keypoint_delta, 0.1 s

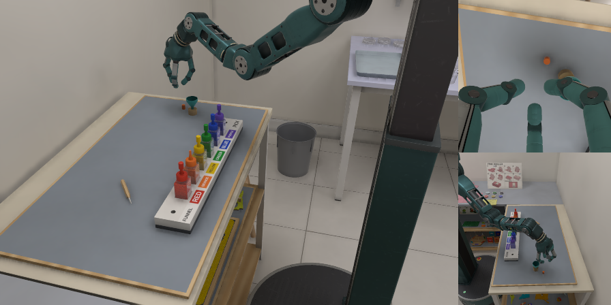R -186 579 1381, -12 99 6, 79 13 -59, 28, tips 0 -22 153, 19 11 152, -19 11 152. Base. Camera 706, 0 54 84, 100 1 0

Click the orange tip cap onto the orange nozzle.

R510549517498498509503500501t500500499i500500500m500500500 B500500500
